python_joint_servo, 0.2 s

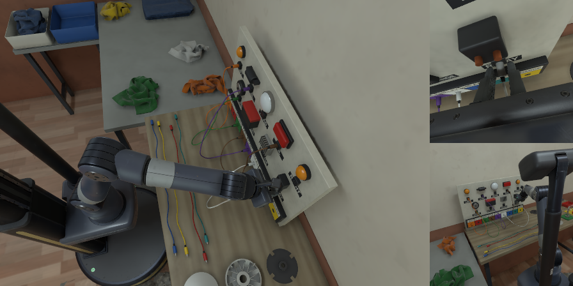R joints 23 32 62 25 45 -34, 686 -190 174, 72 2 -69, 1 -100 -2, 23. Torso joints 356. Base. Camera 394 -395 925, 17 49 -86, 96 -27 4
arm.servo_j([0.396, 0.567, 1.080, 0.433, 0.781, -0.595])
arm.gripper.move(0.023)
torso.move(0.356)
base.move(0.000, 0.000, 0.000)

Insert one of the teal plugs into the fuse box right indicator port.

arm.servo_j([0.416, 0.501, 1.147, 0.450, 0.789, -0.620])
